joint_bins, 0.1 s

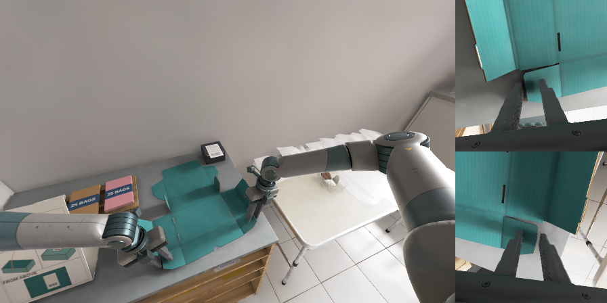R joints 79 48 -110 107 83 -57 46, 523 -227 27, -6 20 -98, 22 -95 -21, 30. L joints 79 41 -115 125 59 -58 106, 440 132 27, 4 -20 -98, 22 -95 21, 30. Torso joints 781. Base. Camera 140 -21 718, 76 -19 -63, -25 -97 0

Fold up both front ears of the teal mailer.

129 129 130 130 131 128 127 59 130 129 130 130 130 130 127 59 128 128 128 128
